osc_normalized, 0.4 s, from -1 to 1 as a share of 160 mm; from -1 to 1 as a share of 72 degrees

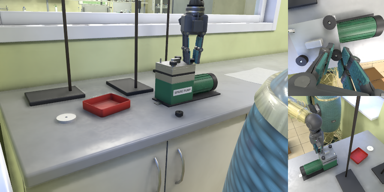R 661 -344 166, 0 0 -100, -46 -89 0, 22. Camera 33 302 320, 77 -54 -32, -57 -82 2

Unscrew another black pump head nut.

[0.000, -0.002, 0.007, -0.007, -0.003, 0.666, 0.99]
